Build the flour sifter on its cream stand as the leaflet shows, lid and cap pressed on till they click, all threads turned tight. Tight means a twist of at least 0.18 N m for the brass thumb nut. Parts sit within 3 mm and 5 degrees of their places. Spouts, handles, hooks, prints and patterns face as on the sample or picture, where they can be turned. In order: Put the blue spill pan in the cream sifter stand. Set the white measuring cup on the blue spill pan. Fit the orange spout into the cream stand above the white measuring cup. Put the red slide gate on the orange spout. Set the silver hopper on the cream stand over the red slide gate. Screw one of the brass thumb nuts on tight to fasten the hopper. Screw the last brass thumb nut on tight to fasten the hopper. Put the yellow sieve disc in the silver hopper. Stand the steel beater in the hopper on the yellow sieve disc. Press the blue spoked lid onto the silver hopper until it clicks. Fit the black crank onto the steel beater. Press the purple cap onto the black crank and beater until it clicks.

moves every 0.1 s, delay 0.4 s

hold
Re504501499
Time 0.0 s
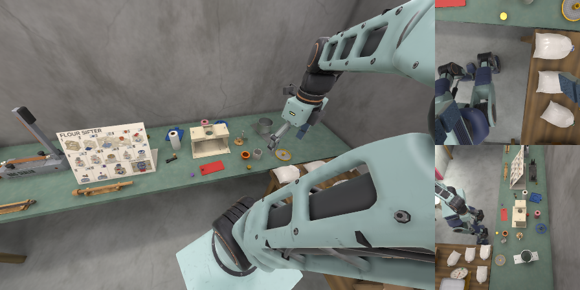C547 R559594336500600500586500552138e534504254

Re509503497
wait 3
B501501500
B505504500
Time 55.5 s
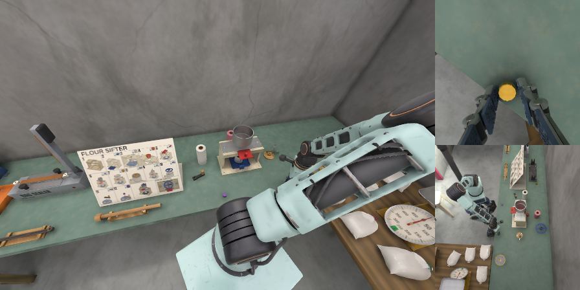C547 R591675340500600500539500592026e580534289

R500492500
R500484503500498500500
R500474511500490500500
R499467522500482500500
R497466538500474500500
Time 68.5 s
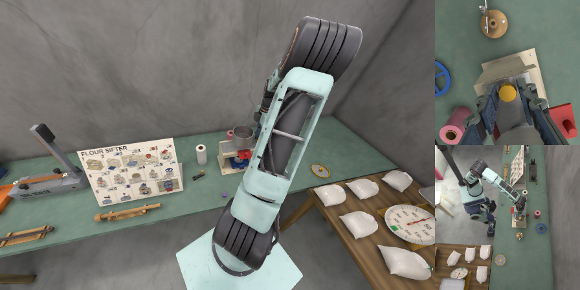C547 R555637390500600501527501404031e540519317

R500500500501446500500e517505495
R500500500500446500500
R501500500500445500500
R500500500501445500500
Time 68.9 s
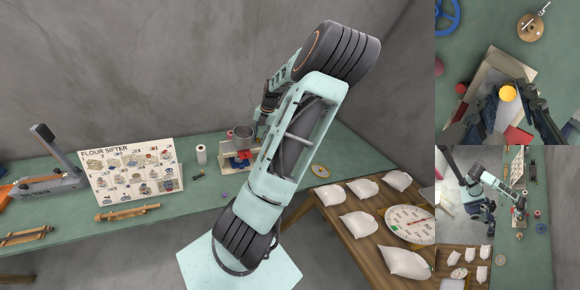C547 R555637390499600500589501455031e546521316

R500500500501446500500e518508495
R500500500500445500500
R500501500500446500500
R499500500500445500500
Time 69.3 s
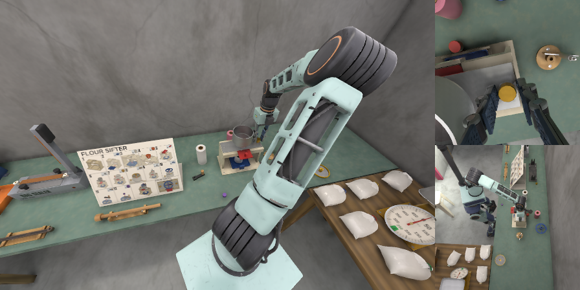C547 R555637390500600500594500535031e553523314

R500500500500452500489e516510496
R501500500500490500500
R500501500500532500500
R499500500500552500500
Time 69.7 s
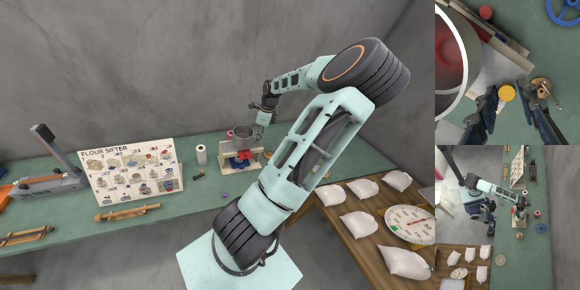C547 R555638390500600500538500592031e560527312

R499500500500555500500e484491504
R499500501500556500500
R500500501499556500500
R500500501499555500500
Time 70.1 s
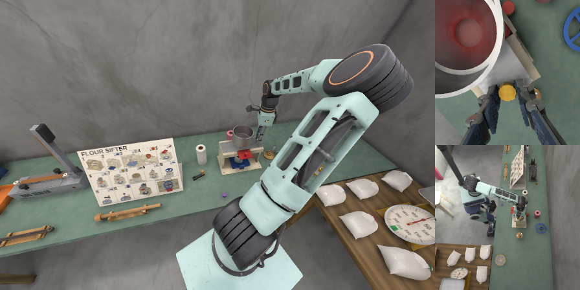C547 R555638390500600500523500597025e562528312

R500500501499554500500e485494504
R500501501500554500500
R500501501500555500500
R500501501500556500500
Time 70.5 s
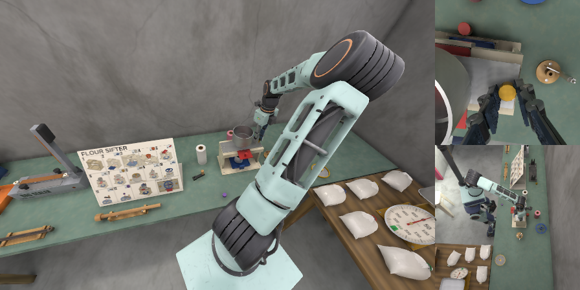C547 R555638390499600500587500548025e554524313

R500501501499555500500e486497504
R500501501499555500500
R500501501499556500500
R500501501499554499500e486497505
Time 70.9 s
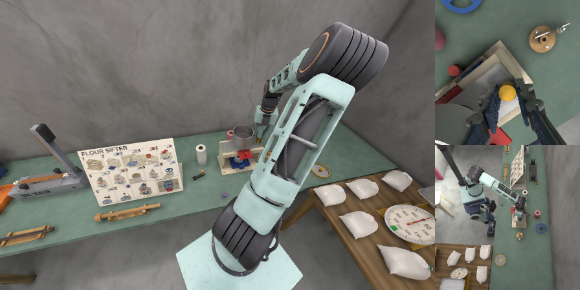C547 R555638390499600500595501470025e548521315

R500501501499554499500
R500501500499554499500
R500501500499554500500
R500501500499555500500e488500504
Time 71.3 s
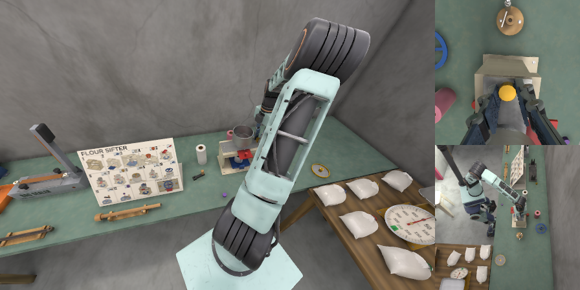C547 R555637390498600500541501409025e541520317

R500501500499555500500
R500501500499555500500
R500501500499555500500
R500501500499556500500e488501506
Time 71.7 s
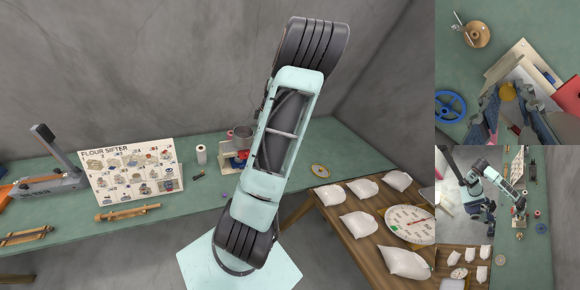C547 R555638390499600501462500407025e535519319

R500501500499547500510
R500501500499509500506
R500500500500468500500
R501500500501449500500
